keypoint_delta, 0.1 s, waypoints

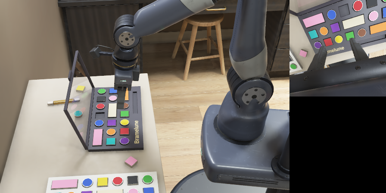R -78 668 798, -13 99 0, -4 0 100, 56. Base. Camera 781, -1 64 77, 100 1 0

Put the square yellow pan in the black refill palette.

R480430505503501494501501503 B500500500
